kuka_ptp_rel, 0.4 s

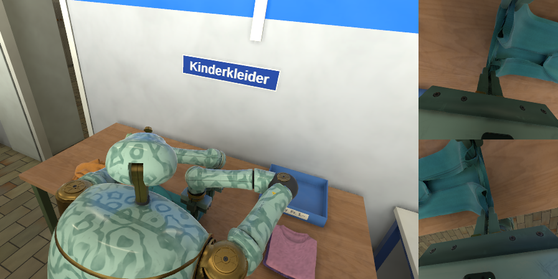R joints 114 20 -99 125 122 -95 135, 368 -32 910, 4 3 -100, -4 -100 -3, 5. L joints 98 3 -83 83 127 -121 -62, 489 -43 910, -2 1 -100, 5 100 1, 4. Torso joints 231. Base. Camera -237 -310 1665, 80 32 -51, 40 -91 6

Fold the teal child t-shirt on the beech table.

R: PTP_REL {A1 6.69, A2 -8.97, A3 0.50, A4 -8.33, A5 10.79, A6 -3.93, A7 0.25}
R: GRIP(2.7)
L: PTP_REL {A1 1.32, A2 8.34, A3 4.00, A4 7.48, A5 2.82, A6 1.26, A7 -0.54}
L: GRIP(2.0)
